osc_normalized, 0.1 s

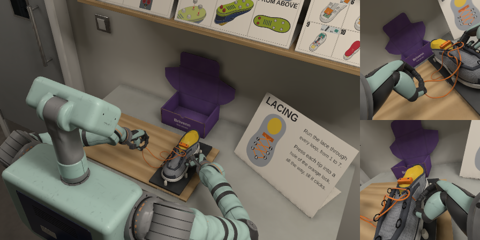R 519 -24 67, -3 85 -53, 99 -5 -12, 0, tips 14 32 90, 16 44 92, 6 37 62. L 464 139 111, 15 -24 -96, -99 -3 -15, 0, tips 15 -34 91, 16 -43 93, 5 -38 52. Base. Camera -366 -492 1150, 66 37 -65, 49 -87 0

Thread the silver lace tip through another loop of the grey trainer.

[-0.002, -0.007, 0.005, 0.000, 0.000, 0.000, 1.00, 0.000, 0.000, 0.000, 0.000, -0.002, 0.006, 0.000, 0.000, 0.000, 0.000, 0.000, 0.000, 0.000, 0.000, 0.000, 0.99, 0.000, 0.000, 0.000, 0.000, 0.000, 0.000, 0.000, 0.000, 0.000, 0.000, 0.000, 0.000]
